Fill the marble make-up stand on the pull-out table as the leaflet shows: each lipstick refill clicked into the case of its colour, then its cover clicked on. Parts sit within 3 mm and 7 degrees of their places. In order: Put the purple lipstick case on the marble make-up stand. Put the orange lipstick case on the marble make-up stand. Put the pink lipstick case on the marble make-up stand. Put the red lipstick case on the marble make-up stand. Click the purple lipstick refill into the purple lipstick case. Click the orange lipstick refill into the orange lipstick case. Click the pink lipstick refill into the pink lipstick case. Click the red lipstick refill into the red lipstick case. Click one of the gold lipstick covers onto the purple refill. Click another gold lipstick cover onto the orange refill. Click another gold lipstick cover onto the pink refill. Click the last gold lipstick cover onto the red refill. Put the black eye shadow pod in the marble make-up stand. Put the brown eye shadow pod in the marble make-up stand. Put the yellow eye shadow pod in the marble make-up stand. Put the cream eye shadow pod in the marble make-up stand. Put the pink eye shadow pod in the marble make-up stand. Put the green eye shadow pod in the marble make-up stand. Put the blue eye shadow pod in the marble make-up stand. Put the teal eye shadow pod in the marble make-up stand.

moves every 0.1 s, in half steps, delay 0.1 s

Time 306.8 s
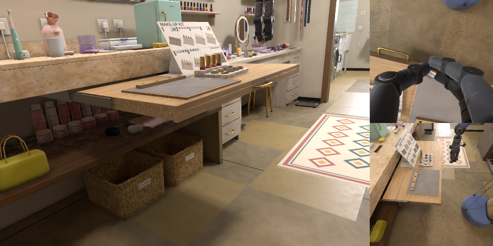C518 R562502487500600500455500411000t500487677i515504675m485516678e663382519

B552493519
B552493519
B550494518
B548494517
B545494516
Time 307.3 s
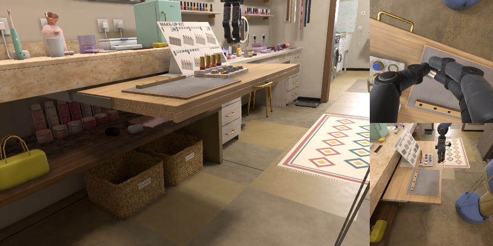C518 R541502502500600500460500408000t500487677i515504675m485516678e637382542

B541495515
B535495512
B530496510
B523497509
B516498506
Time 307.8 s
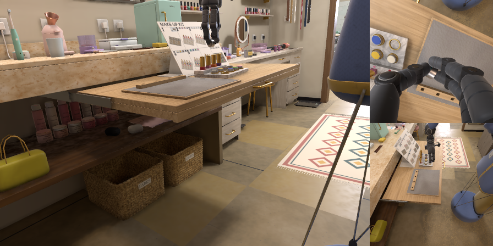C518 R525502512500600500465500406000t500487677i515504675m485516678e620381557

B508499503
hold
hold
hold
hold
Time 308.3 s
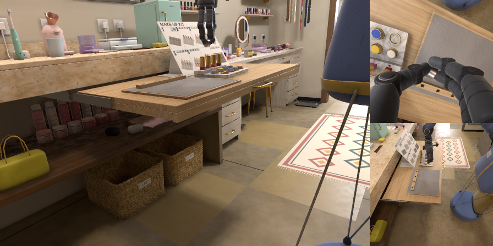C518 R523501513500600500465500406000t500487677i515504675m485516678e617382559

R483514488507490492500
R470528477517480482500
R460534469520474479500t500509497m500488496
R463534471522474480500
R470536475523474482500t500511496i500498499m500486495
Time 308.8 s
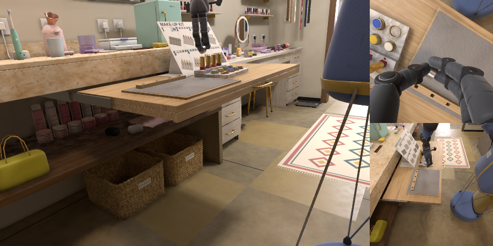C518 R515510508514598516485518403000t500487677i515504675m485516679e594379544

R472536476523474482500t500512495i500497499m500485494e392496413
R472538476525474483500t500514494i500495498m500483493e394500407
R473540474526474486500t500515492i500495497m500481492e399510407
R476544477525474487500t500517491i500494497m500480491e406518409
R481546481525476487500e414522412
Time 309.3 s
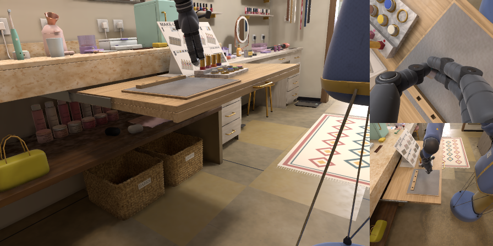C518 R509522503520589541513539409000t500489676i515501674m485516679e567380520

R487550487522480491500t500516492m500479491e426518414
R492550491515486494500e445510424
R498540493507492498500e466512457
R501528496e481516487
R503514499
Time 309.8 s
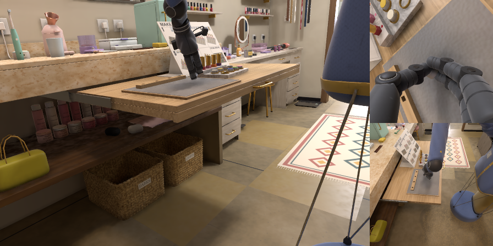C518 R507532502520584551523547414000t500489676i515501674m485516679e554384504

hold
hold
R501496498
hold
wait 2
R498498499
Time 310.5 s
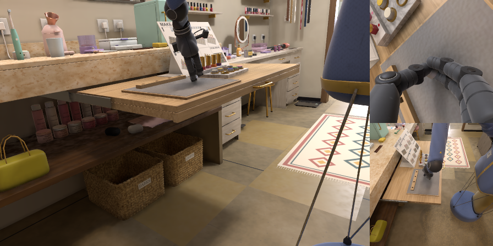C518 R507533502520584551522546414000t500489676i515501674m485516679e553384504

hold
hold
hold
Rt500508497i500498499m500489496
Rt500499500i500499500m500499500
R501498498t500499500i500502500m500501500
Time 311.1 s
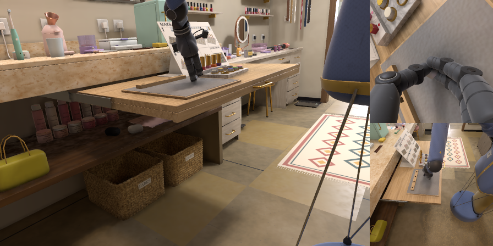C518 R507533502520584551522546414000t500488677i515501674m485517679e553384504

Rt500498500i500503500m500503500
Rt500497499i500505500m500503499
Rt500492499i500513501m500507499
Rt500485500i500521503m500512499
Ri500519504m500508500
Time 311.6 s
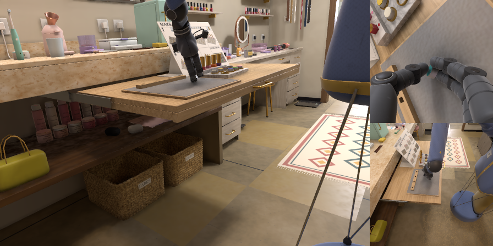C518 R507533502520584551522546414024t500476676i515517676m485527678e553384504

Rt500492501i500514503m500503500
hold
hold
Ri500502500
R501498496m500501500
R500496494
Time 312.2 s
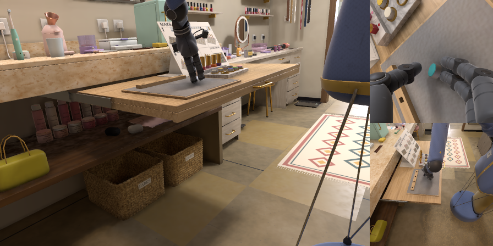C518 R507533502520584551522546414034t500471677i515527678m485527678e553384504

R499494491
R496492488
R494494485
R494494485
R495492484
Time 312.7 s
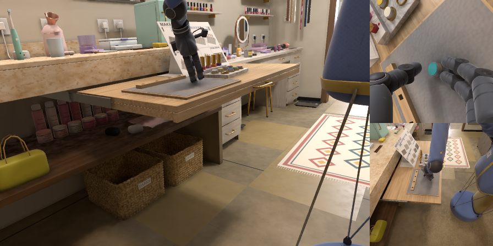C518 R506532500520584551522546414035t500471677i515527678m485528678e553384503

R495488484
R498486489495500503500
R499484496485500506500
R501482503476500509500
R502482507471502511500
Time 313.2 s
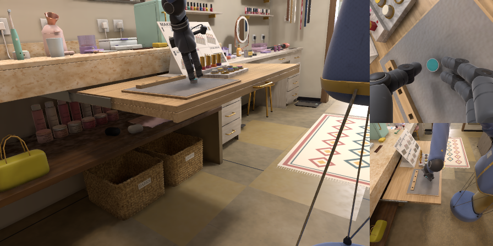C518 R505529497517588544521541411035t500471677i515527678m485528678e559381510

R501486509469502511500
R501488511466500512500e577506598
R498490512466500512500
R499490515468500512500
R499492516468500512500
